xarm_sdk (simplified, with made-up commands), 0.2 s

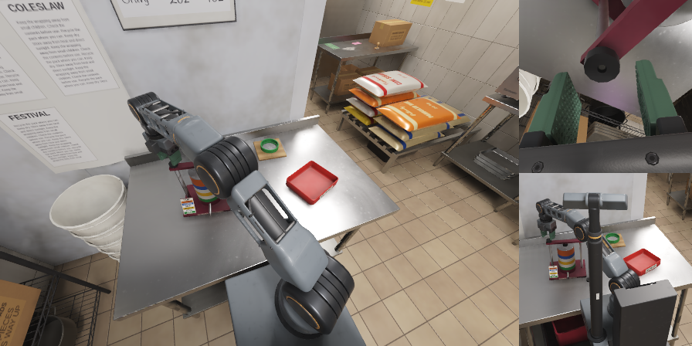R 577 288 280, 0 1 -100, -72 -69 0, 48. Base. Head -18 48. Camera 15 142 747, 63 -21 -75, -31 -95 0
arm.set_servo_cartesian([577.3, 288.1, 280.2, -179.9, 0.4, -46.0])
arm.set_gripper_position(435)
base.move(0.0, 0.0, 0.0)
head.move(-18.1, 48.3)

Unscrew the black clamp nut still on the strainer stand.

arm.set_servo_cartesian([579.5, 288.5, 271.0, -179.8, 0.4, -46.0])
base.move(0.1, 0.0, 0.0)
